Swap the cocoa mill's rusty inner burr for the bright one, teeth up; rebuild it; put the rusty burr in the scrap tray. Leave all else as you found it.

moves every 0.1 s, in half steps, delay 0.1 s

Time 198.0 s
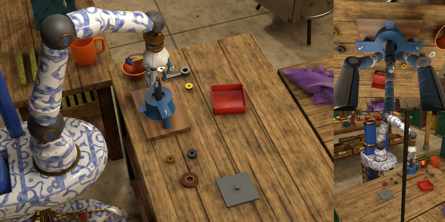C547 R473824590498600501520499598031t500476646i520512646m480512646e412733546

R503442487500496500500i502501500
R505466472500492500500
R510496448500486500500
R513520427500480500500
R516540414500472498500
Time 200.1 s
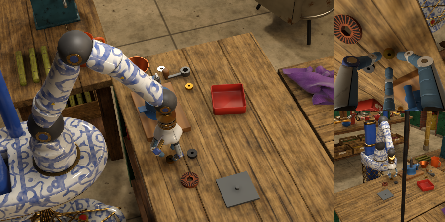C547 R481858536500600501438499579037t500473646i523513646m477513646e425737533

hold
hold
R500500500
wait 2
R500518500498500500500
R500536498e525514510
R500538498
R498526500t500502500i498499500m502500500
R498516500t500504500i496498500m503498500
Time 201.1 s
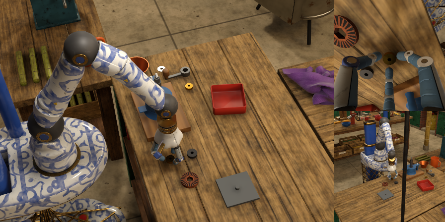C547 R481864535500600500438500579037t500473646i523513646m477513646e429739535

R500510500i496498500
Rt500504500i496498500m503498500
Rt500504500i496498500m503498500
Ri497498500m504498500
Rt500499500i499499500m501500500
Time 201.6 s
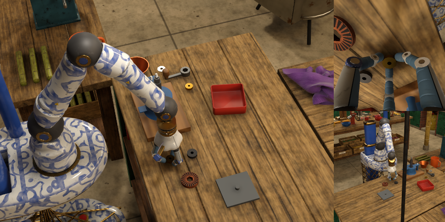C547 R481866535500600500438500579027t500479646i518511646m480511646e430740535

R502500500t500505497i492495496m507496496
R502492500t500511495i485491492m514492493
R500478502t500515493i482489489m518490490
R498458515500490500500m517491491
R498440532500478502500t500513494
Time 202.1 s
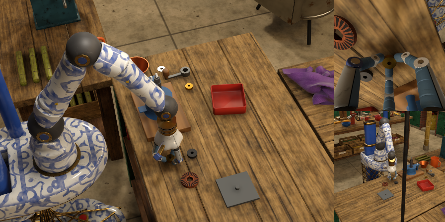C547 R481864536500600500438500579023t500480645i517510646m483509645e429739535

R498426550502462501500
R495420563504448501500
R493422572504436499500
R495426578504428499500
R495432580504434501500
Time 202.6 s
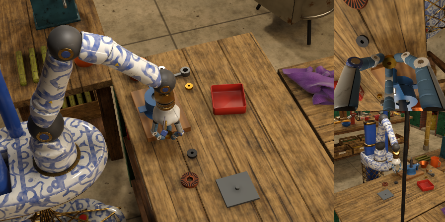C547 R480846549500600502413499550023t500480645i517510646m483509645e417734536

R494444576504446501500
R496466565504462499500
R496490550502476500500
R498512532502488501500
R499524513502492501500
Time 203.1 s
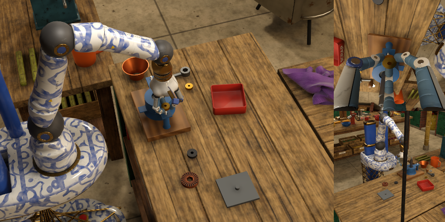C547 R479834567499600504400499508023t500480645i517510646m483509645e413733538

R500518502
R500506500
hold
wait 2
R500502498
R501504498500500498500
